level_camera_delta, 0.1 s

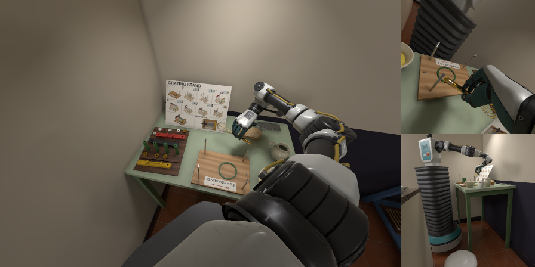R 204 538 447, -21 97 -16, -71 -26 -65, 8, tips 15 32 125, 22 54 126, 3 56 125, -13 53 121, -28 50 110. Base. Head -36 49. Camera 1548, 0 75 66, 100 0 0

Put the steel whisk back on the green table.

R533521502514484495492t502518495i498487495m500496498r500499500 B500500500
